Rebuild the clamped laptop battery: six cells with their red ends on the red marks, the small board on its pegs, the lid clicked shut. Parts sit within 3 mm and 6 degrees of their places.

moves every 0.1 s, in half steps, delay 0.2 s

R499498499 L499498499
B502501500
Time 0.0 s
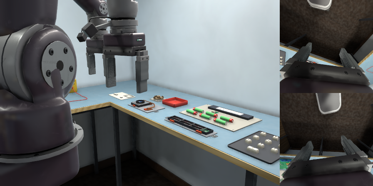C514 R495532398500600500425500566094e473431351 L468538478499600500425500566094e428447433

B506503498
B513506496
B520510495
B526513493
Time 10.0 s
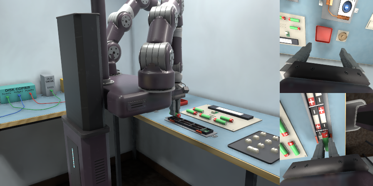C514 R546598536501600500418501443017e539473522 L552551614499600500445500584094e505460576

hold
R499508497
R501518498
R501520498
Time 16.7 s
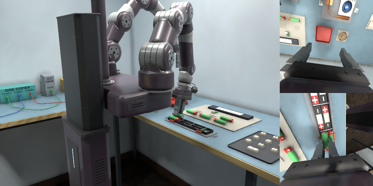C514 R550600539478597485420474446017e549481524 L552551614499600500445500584094e505460576

R499504497
hold
R499500497502500497500
R501488498509500489500e489476499 Le502504501
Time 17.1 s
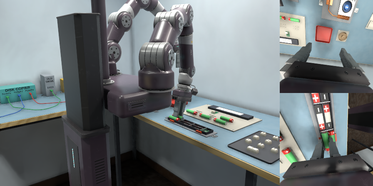C514 R550602540478596485421474445021e549483525 L552551614499600500445500584094e505460576

R501476498516500479500
R494478494521500471500
R484488488519500470500
R483500490513500482500
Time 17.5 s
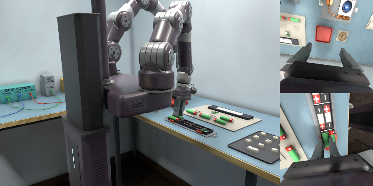C514 R550600540486599491419483444021e547478524 L552551614499600500445500584094e505460576

R490510494
R497518496
R499518497
hold
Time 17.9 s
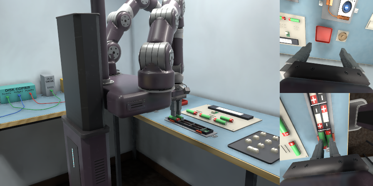C514 R547600538501600500417500444021e541475524 L552551614500600500445500584094e505460576

R498510495
hold
hold
R498496495 L501498498
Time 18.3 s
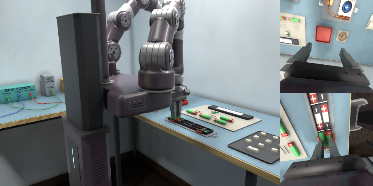C514 R548601538501600500417501444022e541476524 L552551614499600500445500584094e505460576

R503482499
R523478520
R545482542500500500508
R563490559500502500500
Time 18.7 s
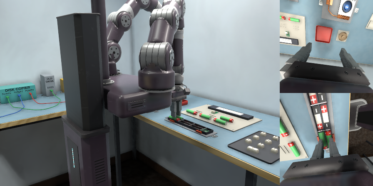C514 R548600538500600500418500443021e541475524 L552551614499600500445500584094e505460576

R570494567
R572498568
R565502560
R547504543
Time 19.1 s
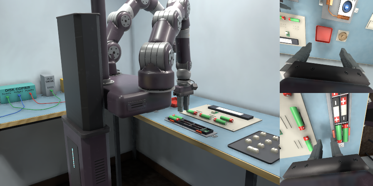C514 R560597550500600500417500444029e547477524 L552551614500600500445500584094e505460576

R531506527
R514504512
R503500502
hold
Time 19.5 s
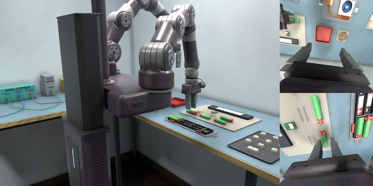C514 R571598560500600499417500444029e552484527 L552551614499600500445500584094e505460576

hold
R499514497
R499528497
R500528496
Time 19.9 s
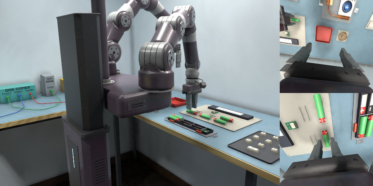C514 R572598561500600500417500444029e552484527 L552551614499600500445500584094e505460576

R499516497
R499506497
hold
hold
